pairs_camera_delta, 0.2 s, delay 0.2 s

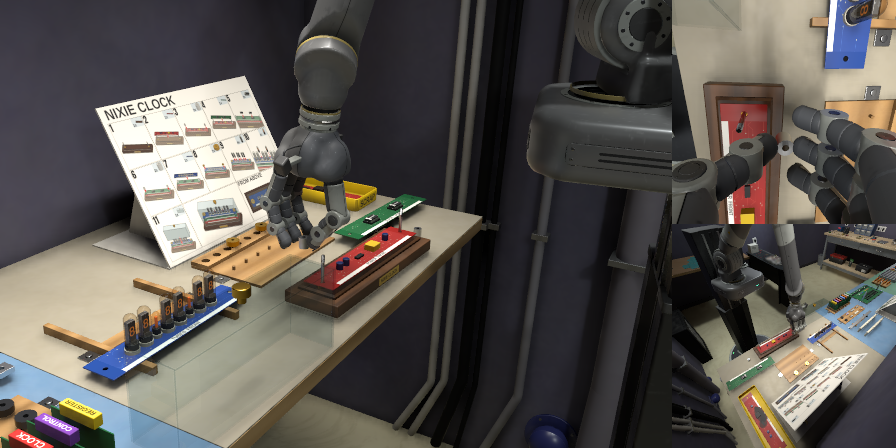R -49 13 1136, -13 90 42, -84 -32 44, 13, tips 0 -18 176, 30 16 177, 0 18 178, -30 15 177. Base. Camera 541, 3 -93 -36

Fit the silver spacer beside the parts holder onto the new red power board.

position x=+31 y=+5 z=-30 rotation rx=-0.1 ry=+0.1 rz=-0.4 grip=-13 thumb thumb_x=+0 thumb_y=+2 thumb_z=-2 index index_x=+0 index_y=+0 index_z=+0 middle middle_x=+0 middle_y=-3 middle_z=-1 ring ring_x=+0 ring_y=+0 ring_z=+0 | base forward=+0 left=+0 turn_left=+0.0
